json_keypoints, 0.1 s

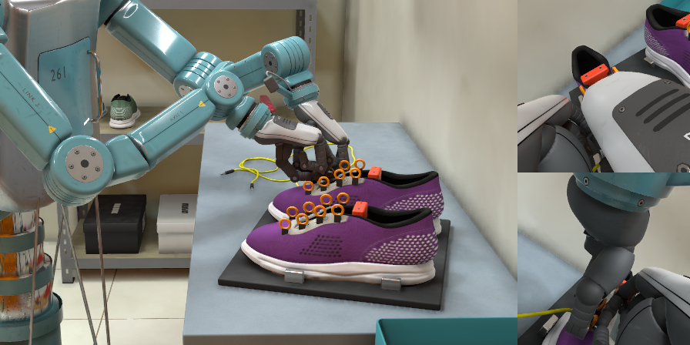R 586 14 82, 30 11 -95, 95 3 31, 0, tips 18 38 106, 20 51 108, 6 45 63. L 583 39 78, -17 -26 -95, -98 -3 18, 6, tips 18 -32 106, 18 -62 108, 6 -44 73. Base. Camera 839 -1374 555, -23 92 -31, 97 25 1
{"right": {"points": [549.4, 0.9, 195.9, 576.2, 14.1, 79.3, 595.2, 14.7, 85.4], "thumb": [17.6, 38.4, 106.4], "index": [20.0, 51.2, 108.4], "middle": [6.5, 44.6, 63.1]}, "left": {"points": [603.2, 70.6, 192.2, 570.3, 38.9, 80.4, 596.3, 39.6, 75.7], "thumb": [17.6, -31.6, 106.5], "index": [18.1, -62.1, 108.3], "middle": [6.3, -44.0, 72.8]}, "base": [0.0, 0.0, 0.000]}

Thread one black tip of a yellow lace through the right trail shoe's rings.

{"right": {"points": [550.2, 1.2, 198.6, 576.1, 9.3, 81.2, 595.2, 10.2, 87.2], "thumb": [18.4, 47.8, 101.1], "index": [21.2, 41.2, 101.7], "middle": [6.5, 44.6, 63.0]}, "left": {"points": [602.5, 77.6, 196.8, 570.2, 40.3, 86.5, 596.4, 40.6, 82.0], "index": [18.3, -62.7, 108.3], "middle": [6.2, -43.9, 74.2]}}
